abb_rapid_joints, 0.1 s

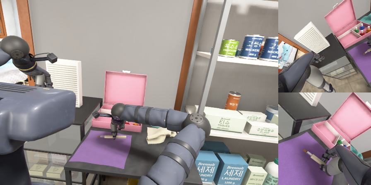R joints 122 44 -112 112 76 -66 69, 549 -152 48, 0 0 -100, 100 7 0, 7, tips 16 35 125, 24 58 125, 7 57 126, -10 42 56, -22 42 51. L joints 134 38 -86 97 97 -98 59, 483 147 287, 0 0 -100, -100 0 0, 96, tips 15 12 123, 21 -106 124, 4 -106 125, -13 -107 122, -28 -104 102. Torso joints 452. Base. Camera -154 -187 545, 94 -10 -33, -7 -99 9
T_ROB_R: MoveAbsJ [121.5,43.6,-112.2,112.3,76.5,-65.6,68.7], vmax, fine, tool0;
T_ROB_R: g_MoveTo 7.0;
T_ROB_R: Set_thumb [15.9,35.2,124.7];
T_ROB_R: Set_index [24.0,57.7,125.5];
T_ROB_R: Set_middle [7.0,56.8,125.7];
T_ROB_R: Set_ring [-9.9,41.9,56.1];
T_ROB_R: Set_little [-21.9,42.1,51.0];
T_ROB_L: MoveAbsJ [134.3,38.3,-86.3,96.5,96.7,-97.6,58.9], vmax, fine, tool0;
T_ROB_L: g_MoveTo 96.0;
T_ROB_L: Set_thumb [15.1,12.0,123.1];
T_ROB_L: Set_index [21.1,-105.6,124.2];
T_ROB_L: Set_middle [4.0,-106.2,125.3];
T_ROB_L: Set_ring [-12.5,-106.9,121.5];
T_ROB_L: Set_little [-28.1,-104.4,102.2];
Set_torso [451.8];
Set_base [0.0,0.0,0.0];

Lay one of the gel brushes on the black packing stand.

T_ROB_R: MoveAbsJ [121.2,38.8,-112.2,112.0,74.8,-70.9,80.8], vmax, fine, tool0;
T_ROB_R: g_MoveTo 0.0;
T_ROB_R: Set_thumb [17.4,51.1,119.6];
T_ROB_R: Set_index [22.6,51.6,123.5];
T_ROB_R: Set_middle [5.8,48.6,122.1];
T_ROB_R: Set_ring [-10.4,41.3,56.7];
T_ROB_R: Set_little [-21.5,42.1,50.9];
